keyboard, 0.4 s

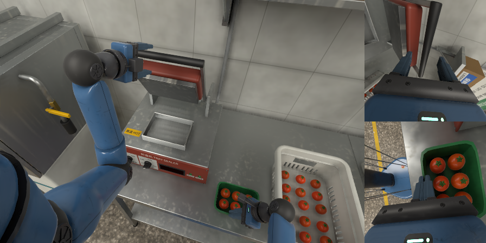R 209 849 228, -50 85 18, 30 -3 95, 3. L -109 325 529, 43 40 81, 13 -91 39, 65. Camera 903, 0 76 65, 100 0 0

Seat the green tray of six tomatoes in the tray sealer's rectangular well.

R> a4 r36 w1 x3 L> a1
